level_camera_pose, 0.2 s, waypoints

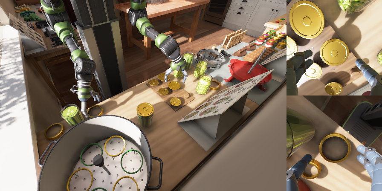R -297 582 459, 0 100 0, 21 0 98, 101, tips 0 -60 146, 12 58 147, -12 59 147. L 199 563 660, 0 100 0, 98 0 -18, 95, tips 0 57 145, 12 -56 147, -12 -55 147. Base. Camera 641, -1 73 68, 100 2 0
R426645365500600500521500598101t500500500i500500500m500500500 L550641415500600500598500482095t500500500i500500500m500500500 B500500500

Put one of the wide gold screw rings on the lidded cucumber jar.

L550641415500600500598500482096i500499500
